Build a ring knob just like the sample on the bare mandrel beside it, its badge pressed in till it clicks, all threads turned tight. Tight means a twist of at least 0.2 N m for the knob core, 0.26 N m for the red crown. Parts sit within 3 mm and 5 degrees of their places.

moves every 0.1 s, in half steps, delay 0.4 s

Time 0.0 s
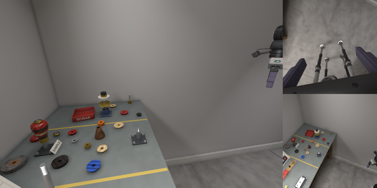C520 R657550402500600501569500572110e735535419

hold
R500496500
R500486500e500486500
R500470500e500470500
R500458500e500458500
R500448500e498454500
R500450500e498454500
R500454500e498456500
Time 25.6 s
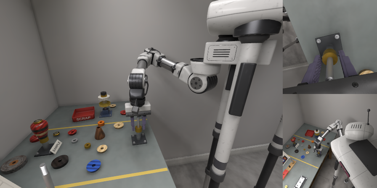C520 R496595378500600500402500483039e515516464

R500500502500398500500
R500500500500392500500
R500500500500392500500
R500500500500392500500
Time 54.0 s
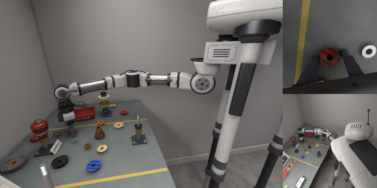C520 R405609392499600501562501421045e489546430

R500500500500500500490
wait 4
R500482500
R500460500
R500432500
R504414499
R512402498
R525402496
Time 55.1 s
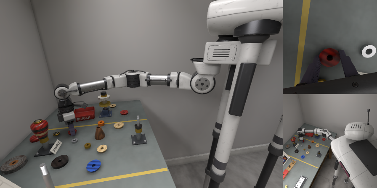C520 R405608392499600501562501421041e489545430

R550416491
R573434489
R589458487
R599476485e533492564
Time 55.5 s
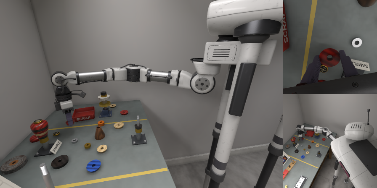C520 R406591392498600501561501421041e489536431

R604488483
R604492483
R604492483500500498500
R606492484
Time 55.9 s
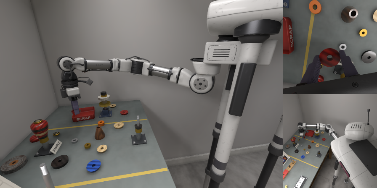C520 R420576390498600501561502421041e495528442

R604492483
R604492483
R604492483
R604492483
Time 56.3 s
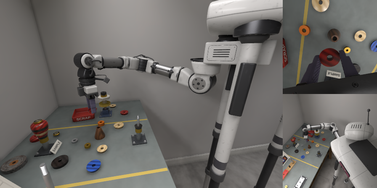C520 R442574386498600501561502421041e503527454

R604494481
R604494483500498500500e520494517
R597494485e516496515
R585498487
